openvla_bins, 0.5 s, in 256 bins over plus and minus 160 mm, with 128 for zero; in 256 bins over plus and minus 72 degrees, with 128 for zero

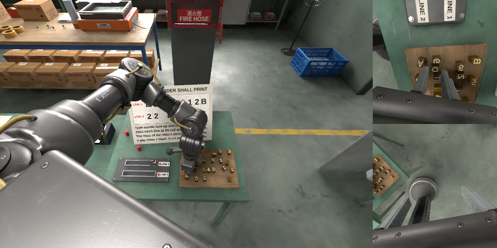R 463 132 343, 0 64 77, 88 36 -30, 110. L 18 196 744, 0 64 77, 30 -73 61, 27. Base. Head 28 50. Camera 743, 0 -64 -77

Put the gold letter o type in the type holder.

128 128 128 128 128 128 255 128 138 141 128 123 123 56 128 128 128 128 128
